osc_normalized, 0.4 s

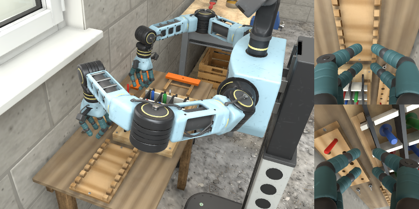R 494 -99 93, 3 12 -99, -93 36 1, 19, tips 19 -17 131, 19 18 131, -19 17 131, -19 -18 131. L 483 290 140, 0 0 -100, 100 0 0, 13, tips 19 15 131, 19 -15 131, -19 -15 131, -19 14 131. Base. Camera 38 969 836, 27 -76 -59, -93 -36 4

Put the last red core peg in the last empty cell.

[0.375, -0.063, -0.056, -0.005, -0.008, 0.001, 0.67, 0.000, 0.000, 0.000, 0.000, 0.000, 0.000, 0.000, 0.000, 0.000, 0.000, 0.000, 0.000, 0.002, 0.000, -0.001, 0.000, 0.000, 0.000, 0.77, 0.000, 0.000, 0.000, 0.000, 0.000, 0.000, 0.000, 0.000, 0.000, 0.000, 0.000, 0.000, 0.000, 0.000, 0.000]
